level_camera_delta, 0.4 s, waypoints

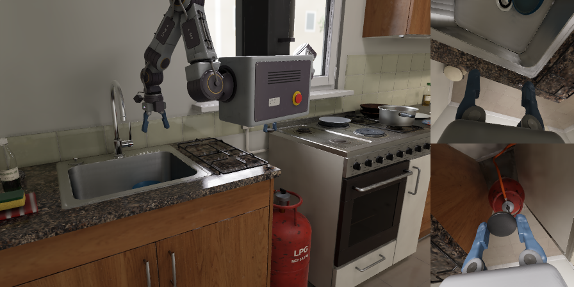R 282 371 1537, 0 100 0, 88 0 47, 44. L -219 238 1047, 0 100 0, 79 0 61, 72. Base. Camera 616, -1 28 96, 100 2 0

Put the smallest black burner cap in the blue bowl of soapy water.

R499500499500500500491 L500500499500500500500 B514591625
